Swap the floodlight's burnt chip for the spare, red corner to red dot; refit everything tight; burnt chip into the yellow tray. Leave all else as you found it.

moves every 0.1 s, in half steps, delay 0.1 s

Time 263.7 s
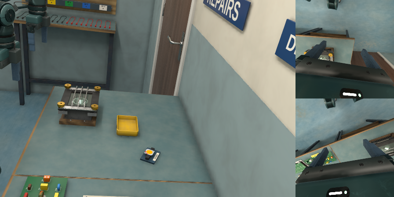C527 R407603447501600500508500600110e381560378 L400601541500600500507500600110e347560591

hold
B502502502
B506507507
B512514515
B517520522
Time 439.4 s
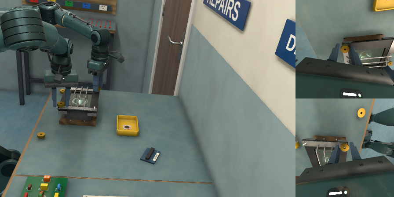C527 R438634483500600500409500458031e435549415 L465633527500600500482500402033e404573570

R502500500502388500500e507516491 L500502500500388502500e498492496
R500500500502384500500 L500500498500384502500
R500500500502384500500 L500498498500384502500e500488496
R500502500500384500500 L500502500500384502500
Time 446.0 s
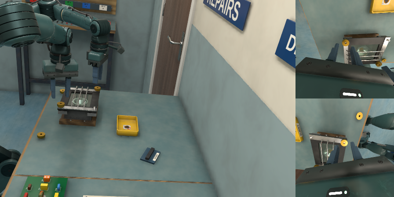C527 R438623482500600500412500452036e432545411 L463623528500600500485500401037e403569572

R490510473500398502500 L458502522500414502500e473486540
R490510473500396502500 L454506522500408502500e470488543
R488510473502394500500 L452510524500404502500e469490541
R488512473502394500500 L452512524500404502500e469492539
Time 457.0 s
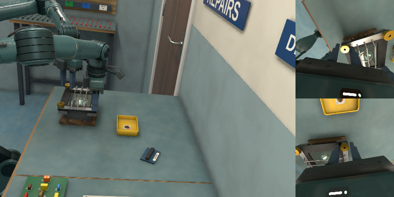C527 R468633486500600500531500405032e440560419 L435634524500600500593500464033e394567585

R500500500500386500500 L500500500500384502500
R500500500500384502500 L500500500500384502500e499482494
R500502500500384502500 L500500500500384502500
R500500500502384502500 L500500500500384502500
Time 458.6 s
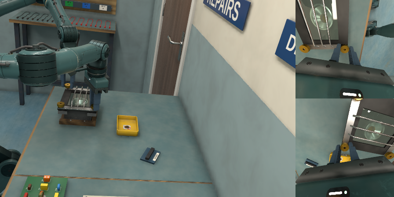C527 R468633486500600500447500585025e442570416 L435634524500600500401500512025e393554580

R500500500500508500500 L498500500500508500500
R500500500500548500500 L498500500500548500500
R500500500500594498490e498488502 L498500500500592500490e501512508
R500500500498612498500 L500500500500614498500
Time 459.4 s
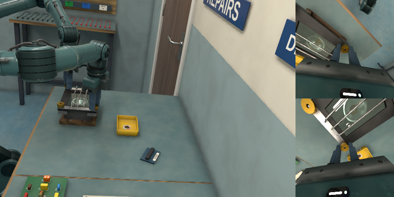C527 R468633486500600501554499584024e441567416 L435634524500600501468499595025e394560582

R500500498496616500500 L500500500498616498500
R500500498496616500500 L500500500498616498500
R500500500498616500500 L500498500498616498500e499516508
R500500500498616500500e497484506 L500498500498616498500
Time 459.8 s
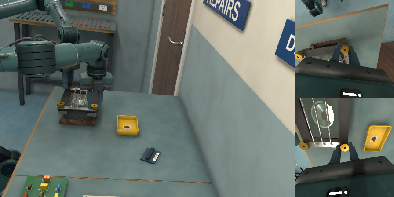C527 R468633486500600500597499523024e441565417 L435634524500600501543500590025e394563584

R500500498498618500500 L500498500500616498500
R500500498498618500500 L500498500500616498500e500510504
R500500498498616500500 L500498500500616498500
R500500498498616500500 L500498500500616496500
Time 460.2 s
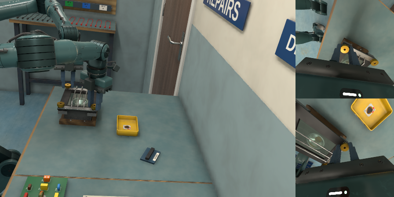C527 R468633486500600500579500439024e441562418 L435634524499600500597501524025e394566584

R500500498498616500500e495480508 L500498500500616496500e498508504
R500500498498616500500 L500498500500616496500
R500500498498616500500 L500498500500616496500
R500500498496616500500 L500498500498618496500e498508504
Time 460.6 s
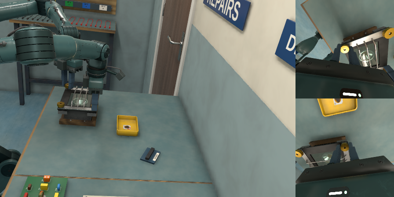C527 R468633486500600501492501400024e439558419 L435634524499600501573501432025e394569585

R500500498496616500500 L500498500498618498500
R500500498496616500500 L500498500498616498500
R500500498496616500500e491476517 L500498500498616496500e496508504
R500500498498616500500 L500498500498616496500
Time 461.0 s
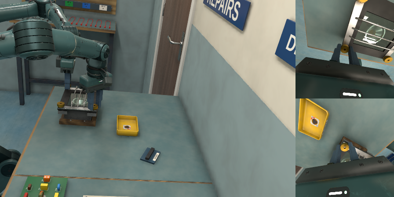C527 R468633486500600501418501443024e438553422 L435634524499600501493501400025e394571586

R500500498498608500510 L500498500498608498510
R500500498498566500508 L500498502500566500508
R500500500498524500500 L500498502500522500500
L500502500500504500500
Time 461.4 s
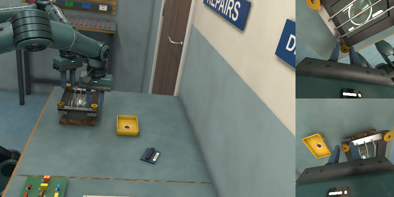C527 R468633486500600500400500503032e437550424 L435634524500600500436500424033e394573586

hold
hold
hold
R498500500500450502500 L500500500500450500500e500488498
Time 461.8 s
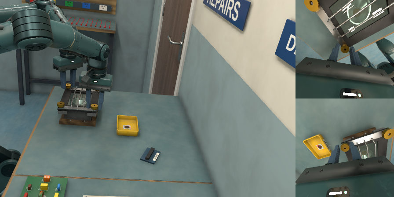C527 R468633486500600500400500503032e437550424 L435634524500600500435500424033e394573586

R498500500502400502500 L500500500500402502500
R500500500502386500500 L500498498498386502500
R502500500502384500500 L500500498498384502500e498490500
R500500502500384500500 L500500500500384502500
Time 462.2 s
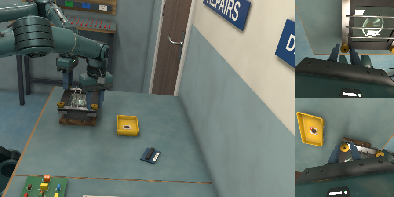C527 R468633486500600500421500438032e438554421 L435634524500600500499500400033e394571586

R500500500500384500500 L500500500500384502500
R500500500500384502500e503514494 L500500500500384502500e500486498
R500500500500384502500 L500500500500384502500
R500500500502384500500 L500500500500384502500
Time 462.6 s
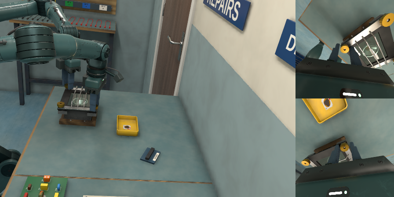C527 R468633486500600500498500400032e440558420 L435634524500600500577500436033e394569586

R500500500502384500500 L500500500500384502500e500486496
R500500500502384500500 L500500500500384502500
R500500500500386500500 L500500500500384502500e500486496
R500502500500386502500 L498500500500384502500
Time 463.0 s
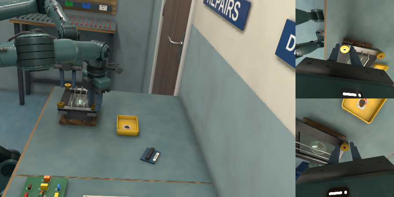C527 R468633486500600500576500435032e440562418 L435634524500600500598500519033e394566585

R500500502502384502500e502510498 L500500500500384502500e498486498
R500500500502382500500 L500500500498384502500
R500500500500382500500 L500500500500384502500e498484496
R500500500500384500500 L500500500500384502500
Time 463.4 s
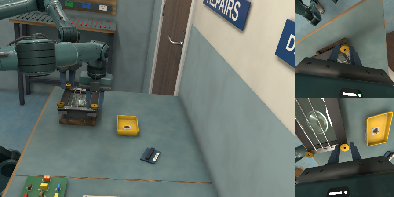C527 R468633486500600500598500518032e441565417 L435634524500600500547500588033e394564584

R500500500502386502500 L500500500500384502500e499484494
R500500500500384502500 L500500500500384502500
R500500500500384500500 L500500500500384502500e497478492
R500500500502384500500e500504496 L498502500498384502500
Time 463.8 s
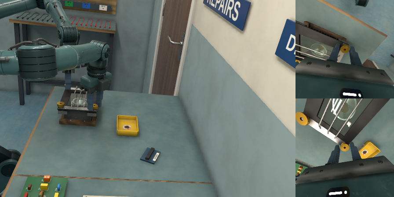C527 R468633486500600500549500587032e442568417 L435634524500600500462500593033e394560583

R500500500502384500500 L500500500500384502500
R500500500500384500500 L500500500500384502500
R500502500500390502484 L500500500500392500485e497478490
R500500500500432502500 L500500500500432500500
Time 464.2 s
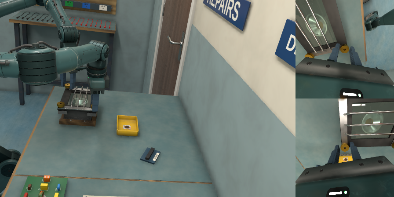C527 R468633486500600500455500589031e442570416 L435634524500600500402500521033e393554580

R500500500500476500500
hold
R500500500500510500500 L498500500500508500500
R500500500500550498500 L498500500500548500500
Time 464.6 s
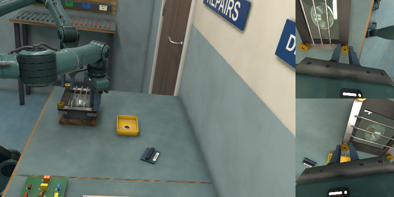C527 R468633486500600500446500584024e442570416 L435634524500600500401500511025e393554580

R500500500498594498500 L500500500500594500490e503516508
R500500498498612500500 L500500500500614498500
R500500500498616500500e498486504 L500500500500616498500
R500500500498616500500 L500500500500616498500
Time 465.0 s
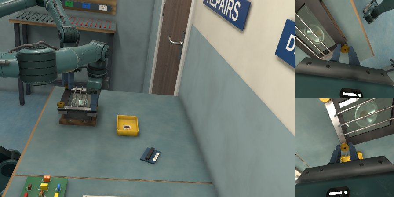C527 R468633486500600501512499599024e442569416 L435634524500600500430500572025e393557581

R500500500498616500500 L500500500498616498500e501518508
R500500498498616500500 L500500500498616498500
R500500498496616500500 L500500500498616496500
R500500498496616500500e497482508 L500498500498616498500e499514508
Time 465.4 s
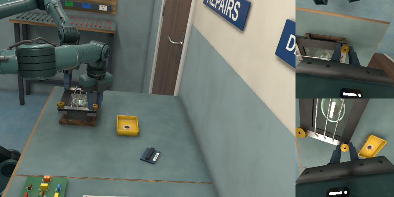C527 R468633486500600501585499553024e441567416 L435634524500600501512499599025e394561583

R500500500498616500500 L500498500498616498500
R500500500498616500500 L500498500500616498500e499510506
R500500498498616500500 L500498500500616498500
R500500498498616500500 L500498500500616498500
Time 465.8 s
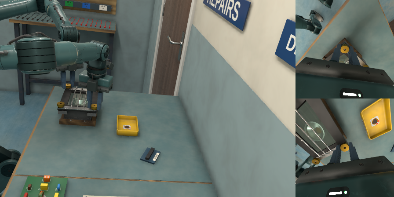C527 R468633486500600500595500468024e441564417 L435634524500600500584500554025e394564584

R500500498498616500500 L500498500500616498500e500506502
R500500500498616500500e495478508 L500498500500616496500
R500500498498616500500 L500498500500616496500
R500500498498618500500 L500498500500616496500
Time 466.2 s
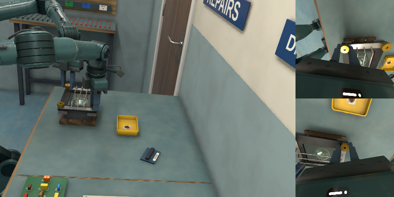C527 R468633486500600501535501407024e440561418 L435634524499600500595501469025e394567585

R500500498498616500500 L500498500500616496500e498508504
R500500498496616500500 L500498500500616496500
R500500498496616500500 L500498500498616498500
R500500498496616500500 L500498500498616498500e498508504
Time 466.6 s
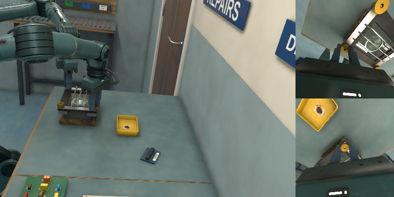C527 R468633486500600501450501413024e439557420 L435634524500600501536501407025e394570585

R500500498496616500500 L500498500498616498500
R500500498496616500500e491474517 L500498500498616498500
R500500498498608500510 L500498502498608498510
R500500498498568500507 L500498502498568498508
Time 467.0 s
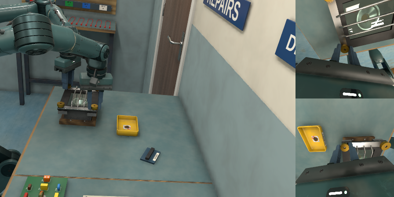C527 R468633486501600501400501492028e437551423 L435634524500600500444500417030e394572586

R500500500498524500500
L500502498500504500500
R500500500500492502500 L500502498500492500500
R498500500500450502500 L500500500500450502500e500490498
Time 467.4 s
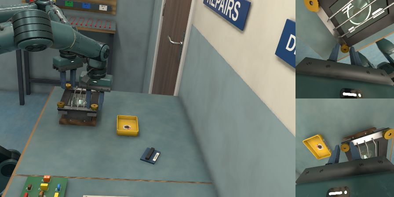C527 R468633486500600500400500502031e437551423 L435634524500600500436500423033e394573586

R500500500500406500500 L500500500500408502500
R500500500502388500500 L500500500500388502500
R500500500502386500500 L498500500500384502500e500490498
R500500500500384500500 L500500500500384502500
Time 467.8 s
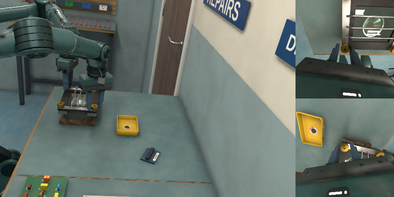C527 R468633486500600500421500438031e438554421 L435634524500600500499500400033e394572586

R500500500500382500500 L500500498500384502500e500488498
R500500500502384502500 L500500500500384502500
R500500500500384502500 L500500500500384502500e498484498
R500500500500384500500e502510496 L500500500500384502500
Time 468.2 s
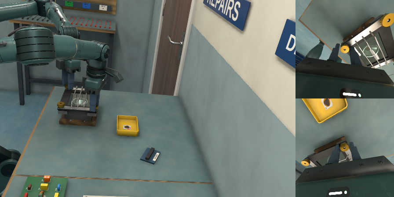C527 R468633486500600500498500400031e440559419 L435634524500600500577500436033e394569585

R500500500502384500500 L500500500500384502500
R500498500502384500500 L500500500500384502500
R500500500500384500500 L500500500500384502500e500486496
R500500502500384502500 L500500500500384502500
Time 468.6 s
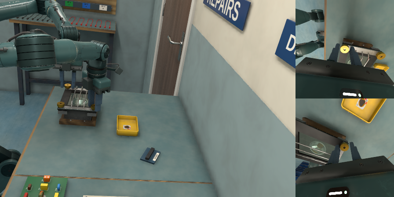C527 R468633486500600500583500444031e441563418 L435634524500600500595500530033e394566585

R500500500502384502500 L500500500500384502500
R500502500502384500500 L500500500500384502500e499484494
R500500500502384500500e502508500 L500500500500384502500
R500500500500384502500 L500500500500384502500
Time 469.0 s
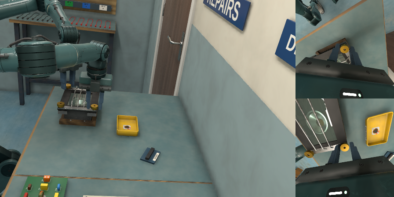C527 R468633486500600500596500529031e441566417 L435634524500600500537500593033e394562583

R500500500500386500500 L498500500500384502500
R500500500500384500500 L500500500500384502500e497480494
R500498500502384502500 L500500500500386502500
R500500500502384502500e502508500 L500500500500384502500
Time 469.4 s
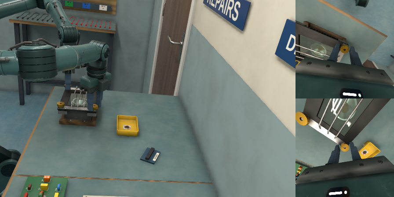C527 R468633486500600500548500588031e442568416 L435634524500600500462500592033e393560583

R500502500500392500485 L500500500500392500485
R500500500500432500500 L500500500500434500500
L500500500500478500500
hold
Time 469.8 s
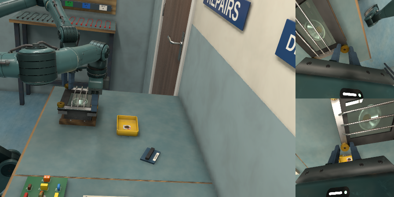C527 R468633486500600500487500599031e442569416 L435634524500600500415500553025e393557581

R500500500500500500500
hold
R500500500 L500500500500500500490
hold
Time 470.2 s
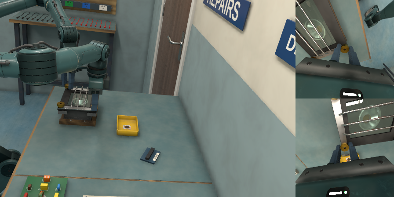C527 R468633486500600500487500599024e442569416 L435634524500600500415500552025e393557581

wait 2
R500500500500550500500 L498500500500548500500e500504502
R500500500498598498500 L500500500500598500500
R500500500498614498500 L500500500500614498500
R500500500498616500500e498486504 L500500500500616498500e501516506
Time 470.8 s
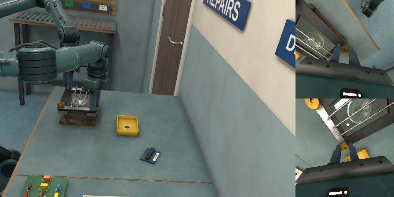C527 R468633486500600500534500594024e442569416 L435634524500600500448500585025e393558582

R500500500498616500500 L500500500500616498500
R500500500498616500500 L500500500500616498500
R500500500498616500500 L500500500498616498500e499514508
R500500498498616500500 L500500500498616498500
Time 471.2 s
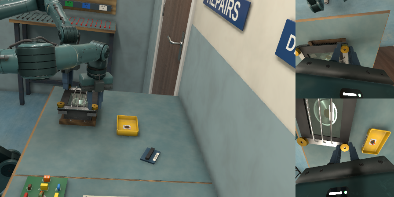C527 R468633486500600501597500522024e441566417 L435634524500600501543500590025e394563584

R500500498498616500500e497482506 L500500500498616498500
R500500500498616500500 L500500500500616498500e499510506
R500500500498616500500 L500500500500616498500
R500500500498616500500 L500498500500616496500
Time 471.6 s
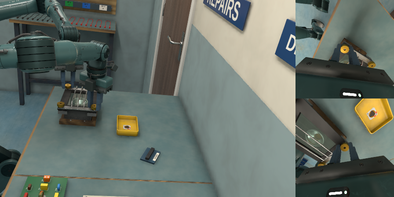C527 R468633486500600501585500448024e441563417 L435634524499600500594501534025e394565584

R500500500498616500500 L500498500500616496500e498506504
R500500498498616500500 L500498500500618496500
R500500498498616500500 L500498500500616496500
R500500498498616500500e495480510 L500498500498616496500e498510504
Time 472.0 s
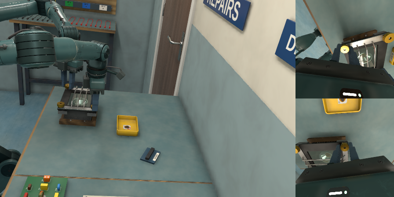C527 R468633486500600501514501401024e440560418 L435634524499600501586501449025e394568585

R500500498498616500500 L500498500498616496500
R500500498496614500500 L500498500498614496500
R500500498496600500500 L500498500498600498500e498506504
R500500500498586500500 L500498500500588498500
